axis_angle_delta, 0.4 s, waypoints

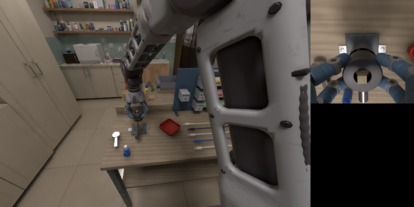R 774 237 122, 0 1 -100, 0 -100 -1, 36, tips 20 -25 145, 18 27 146, -18 26 146, -18 -25 145. Camera 322 181 493, 82 -8 -56, -10 -100 0

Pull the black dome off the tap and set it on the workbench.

position: 0.0 0.0 4.1; rotation: -0.17 0.71 -0.68 0.2; gripper: 2.2; thumb: -0.2 2.7 -1.2; index: 0.0 -4.3 -2.2; middle: 0.0 -4.1 -2.1; ring: 0.0 4.0 -2.1
